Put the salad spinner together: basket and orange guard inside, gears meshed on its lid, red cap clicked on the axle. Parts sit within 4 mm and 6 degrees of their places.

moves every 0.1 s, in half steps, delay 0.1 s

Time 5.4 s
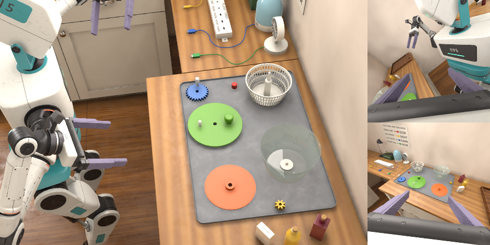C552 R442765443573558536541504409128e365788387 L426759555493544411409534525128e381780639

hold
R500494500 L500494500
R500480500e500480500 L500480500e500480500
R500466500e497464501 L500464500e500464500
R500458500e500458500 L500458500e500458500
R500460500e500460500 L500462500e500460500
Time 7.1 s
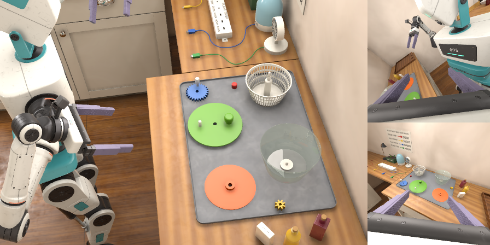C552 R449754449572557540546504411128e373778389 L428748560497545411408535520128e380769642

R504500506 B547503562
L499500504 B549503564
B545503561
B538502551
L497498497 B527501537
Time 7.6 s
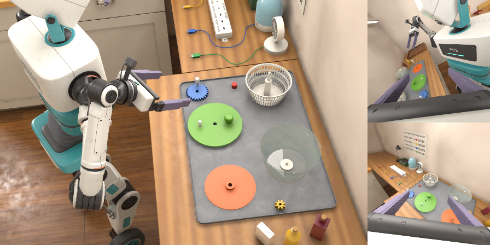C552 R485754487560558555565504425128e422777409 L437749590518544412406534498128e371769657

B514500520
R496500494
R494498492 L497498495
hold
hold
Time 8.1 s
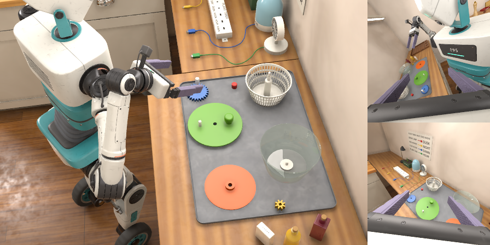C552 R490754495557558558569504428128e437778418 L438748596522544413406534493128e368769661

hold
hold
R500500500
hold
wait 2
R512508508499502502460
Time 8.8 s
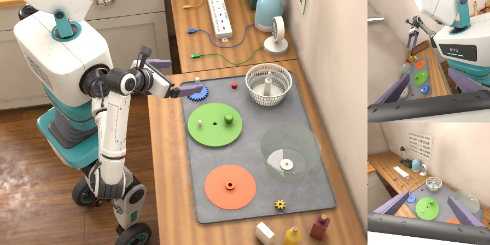C552 R490754496557558558569504428128e436778418 L438748596522544413406534493128e368769661

R528518517497504503460
R546530532494506506460
R564540544493508510500
R580550553492510512500
R590556559489510513460e584448519
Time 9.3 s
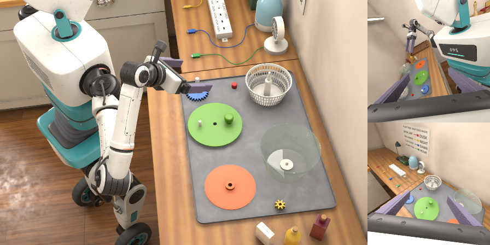C552 R500760502556563553566505425112e442771418 L438748596522544413406534493128e368769661

R594558562489512513470e608458535
R593558564489512513500
R591556563489512513500
R591556563489514513500
R590556565489514513500
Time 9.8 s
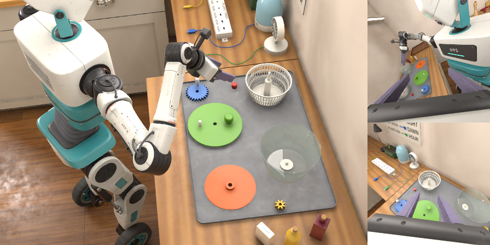C552 R525776519551576541557505418060e471762430 L438748596523545413406534493128e368769661

R592556566489514513500e608540608
R592556566487514515500e588532611
R590554565487512515500e571528613
R588550566487512513500
R584552565487514513500
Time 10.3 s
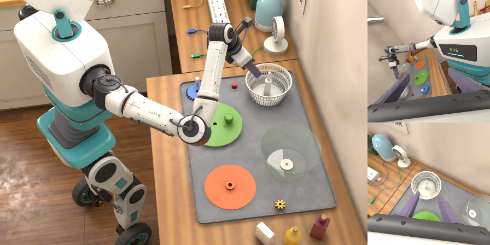C552 R549791537542587526547504412060e498771460 L438748596523545413406534493128e368769661

R573550555490512511500
R555546543491510508500
R538538527495506503500
R522530516
R511518506
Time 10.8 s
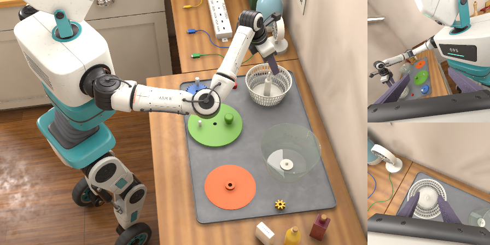C552 R566805551534593514538500408060e506774485 L438748597522545413406534493128e368769661

hold
hold
hold
hold
R496514499500500500482
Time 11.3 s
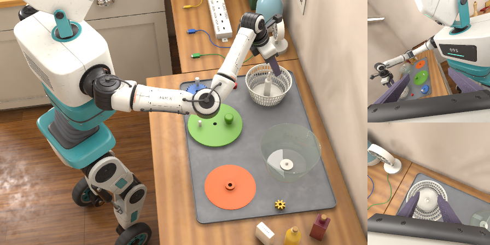C552 R568807552535593514538500408060e506774485 L438748596522544413406534493128e368769661

R494530498
R492548498
R492560498
R494562498
R496556499
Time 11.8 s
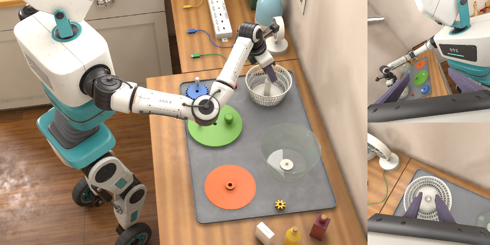C552 R566819551535593514538500408042e505779482 L438748596522544413406534493128e368769661

R496542499
R498528499
R500514500
hold
hold
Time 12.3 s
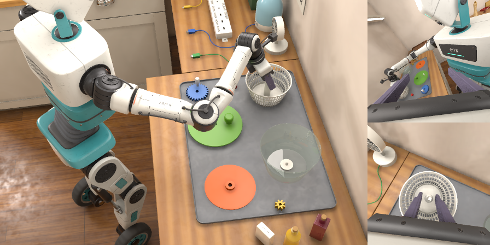C552 R566827551535593514538500408042e504782479 L438748596522544413406534493128e368769661

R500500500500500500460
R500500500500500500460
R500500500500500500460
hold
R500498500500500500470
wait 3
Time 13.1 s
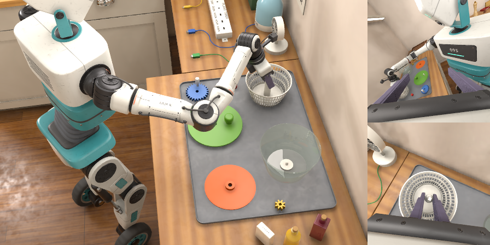C552 R566827551535593514538500408025e504782479 L438748596522544413406534493128e368769661

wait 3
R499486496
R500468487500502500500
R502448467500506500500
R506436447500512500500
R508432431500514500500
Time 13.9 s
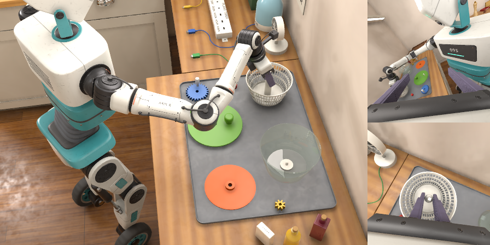C552 R566821548535593513536500407027e504780478 L438748597522544413406534493128e368769661

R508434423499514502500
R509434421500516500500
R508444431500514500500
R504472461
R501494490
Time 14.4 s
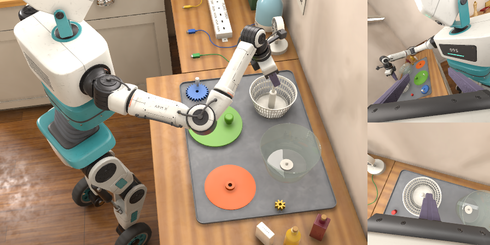C552 R568803528537593509523500403000e502773468 L438748596522544413406534493128e368769661

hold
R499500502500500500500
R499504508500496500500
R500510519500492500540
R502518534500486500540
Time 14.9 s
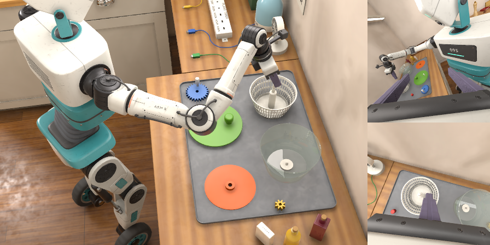C552 R568802527536593509524500403000e502773468 L438748596522544413406534493128e368769661

R501522542500480500540
R501520536500482500540
R501512523500488500540
R500506513500494500524
hold
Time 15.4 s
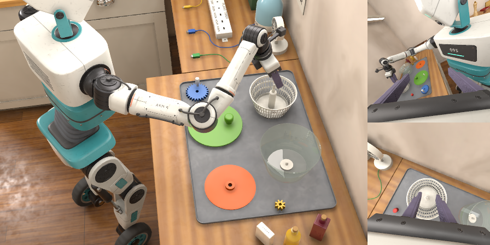C552 R568807536535593514537500407055e503775472 L438748596522544413406534493128e368769661

hold
hold
R499514497500500500482
R499530497
R500548500
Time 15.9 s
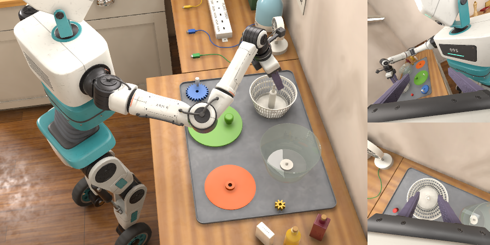C552 R568809536535593514538500408060e503775472 L438748596522544413406534493128e368769661

R500560500
R499564497
R499556497
R500542500
R500528500
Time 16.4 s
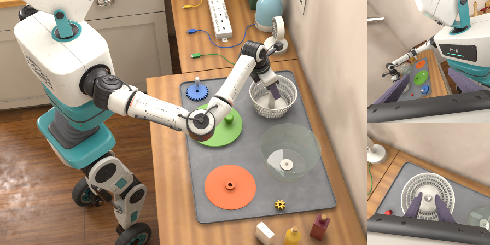C552 R568824536534593514538500408042e501780468 L438748596522544413406534493128e368769661

R500514500
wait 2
R500498500500500500460
R500498500500500500460
R500500500500500500460
R500500500
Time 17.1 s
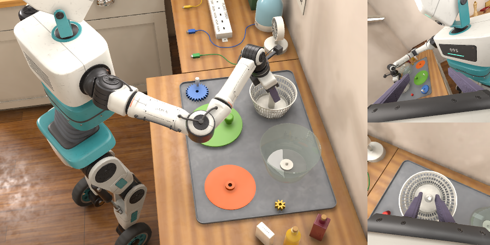C552 R568827536534593514538500408042e501781468 L438748596522544413406534493128e368769661

hold
R500500500500500500474
hold
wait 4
R500482500
R501462496
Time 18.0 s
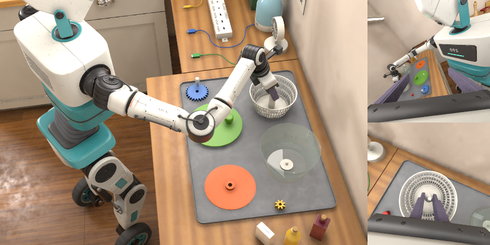C552 R568827536534593514538500408025e501781468 L438748596522544413406534493128e368769661

R502436488500506500500
R503414478500512500500
R502408461500514500500
R503412444500514500500
R507424427500514500500
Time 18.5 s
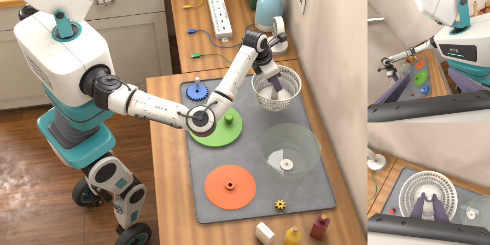C552 R569806529536593511530500405025e502775468 L438748597522544413406534493128e368769661

R509436415500514500500
R507448406500514500500
R509456402498514499500
R509466400498514499500
R508474397500514500500
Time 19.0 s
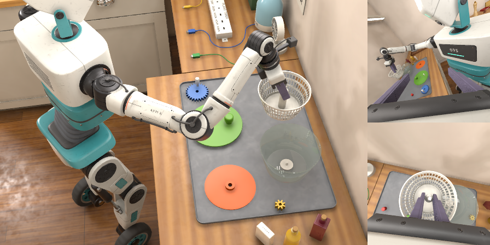C552 R571791504537593506517500401025e499769460 L438748596522544413406534493128e368769661

R509484396500514500500
R507496399500514500500
R507520412498512499500
R507542427498512499500
R506568443500512500500
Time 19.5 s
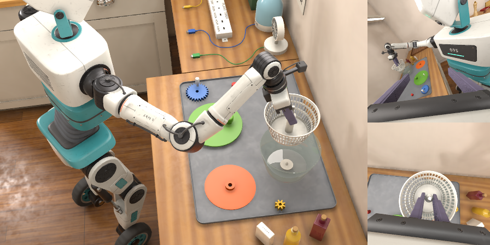C552 R573791478537593502505500400025e492768449 L438748596522544413406534493128e368769661

R503588459500512500500
R502596473500512500500
R501590485500512500500
R500568494500508500500
R499544497500504500500
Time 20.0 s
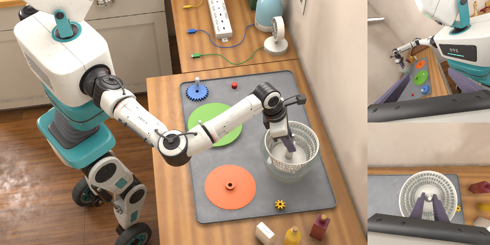C552 R574815469537593497493500400025e483767439 L438748596522544413406534493128e368769661

R498520499
hold
R500500500
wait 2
R499502502
R499504502
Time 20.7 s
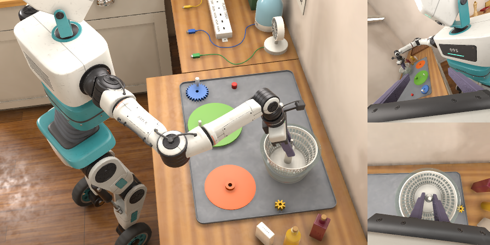C552 R574819469537593497492500400025e482767438 L438748596522544413406534493128e368769661

R500512500
R500518500
R500520500
R500516500
R500510500
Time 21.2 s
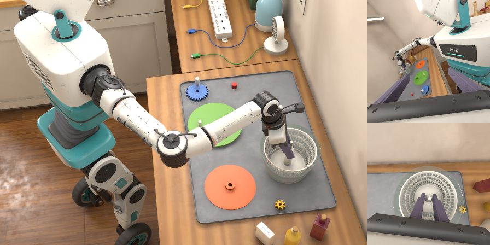C552 R574823469537593497492500400025e482767438 L438748596522544413406534493128e368769661

hold
hold
hold
R500502500500500500519
hold
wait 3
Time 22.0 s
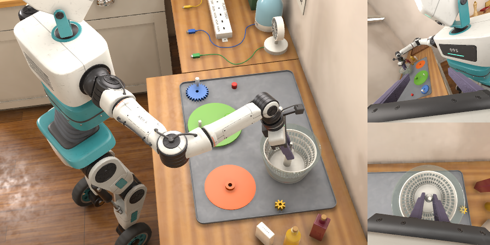C552 R574824469537593497492500400030e482767438 L438748596522544413406534493128e368769661

hold
R500490500
R500472500
R500450500500504500500
R500430500500508500500
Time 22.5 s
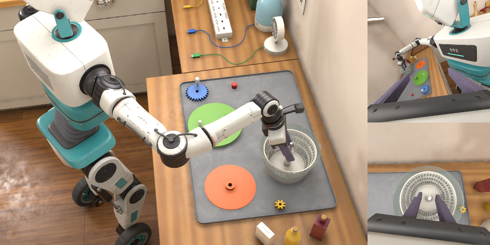C552 R574822469537593497492500400044e482767438 L438748596522544413406534493128e368769661

R494426498500510500500
R482440492499510502500
R459462485499510502500
R433480474499512502500
R412496465501514503516e429470446
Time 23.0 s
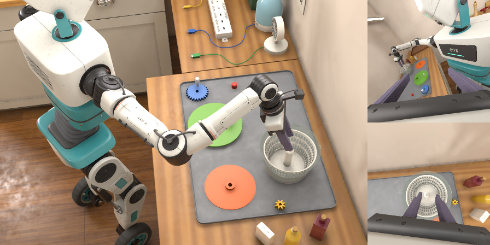C552 R570805468536593494484500401044e482766438 L438748597522544413406534493128e368769661

R403510462501514503500e413472443
R401526462501514503500e409472450
R403542462501514503500e407476457
R408554466501514503500
R416562468501516503500
